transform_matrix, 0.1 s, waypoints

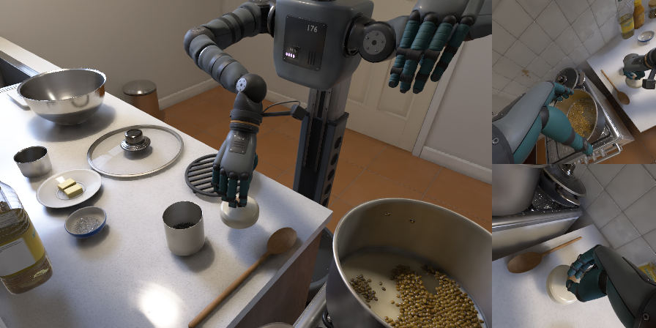R 514 136 945, 3 1 -100, 90 43 3, 8, tips 16 38 123, 22 58 125, 4 62 125, -12 56 122, -28 59 109. L 370 349 1235, 0 0 -100, -100 0 0, 96, tips 15 12 123, 21 -106 124, 4 -106 125, -13 -107 122, -28 -104 102. Camera 914 475 1418, -62 -51 -59, -65 76 2
right matrix: -0.433 0.901 0.031 0.514 0.902 0.432 0.010 0.136 -0.005 0.032 -0.999 0.945; gripper: 0.008; thumb: 0.016 0.038 0.123; index: 0.022 0.058 0.125; middle: 0.004 0.062 0.125; ring: -0.012 0.056 0.122; little: -0.028 0.059 0.109
left matrix: 0.001 -1.000 -0.002 0.370 -1.000 -0.001 -0.002 0.349 0.002 0.002 -1.000 1.235; gripper: 0.096; thumb: 0.015 0.012 0.123; index: 0.021 -0.106 0.124; middle: 0.004 -0.106 0.125; ring: -0.013 -0.107 0.122; little: -0.028 -0.104 0.102

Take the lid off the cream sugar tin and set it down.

right matrix: -0.393 0.919 0.034 0.507 0.919 0.393 0.014 0.141 0.000 0.037 -0.999 0.924; gripper: 0.000; thumb: 0.017 0.053 0.117; index: 0.020 0.050 0.121; middle: 0.005 0.053 0.121; ring: -0.012 0.058 0.122; little: -0.028 0.060 0.109
left matrix: 0.001 -1.000 -0.001 0.371 -1.000 -0.001 -0.001 0.349 0.001 0.001 -1.000 1.236
